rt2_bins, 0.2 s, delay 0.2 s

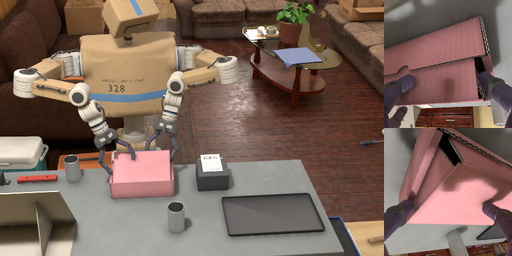R 429 -62 107, 24 40 -88, -37 88 30, 85, tips 0 -50 146, 0 51 146. L 381 89 95, 45 -31 -84, 44 89 -9, 78, tips 0 45 146, 0 -49 147. Base. Camera 1888 3 1142, -85 12 -52, 14 99 0

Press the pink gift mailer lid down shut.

0 129 128 130 131 129 127 91 128 128 128 128 128 128 128 127 128 128 128 128 77 128 129 128 128 128 128 128 128 128
